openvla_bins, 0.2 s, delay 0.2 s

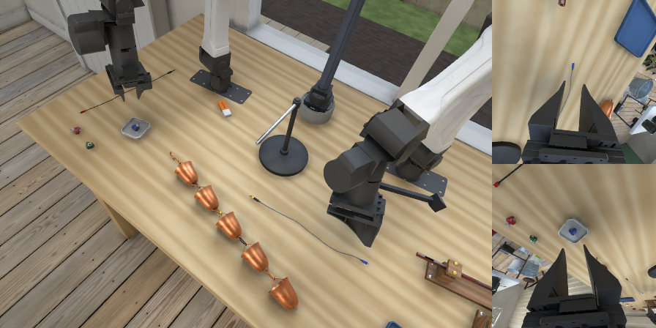R -298 -175 801, -6 76 64, 89 -26 38, 33. L 256 151 643, -6 84 54, -42 47 -78, 30. Camera 672, 5 -57 -82

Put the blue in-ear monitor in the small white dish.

done
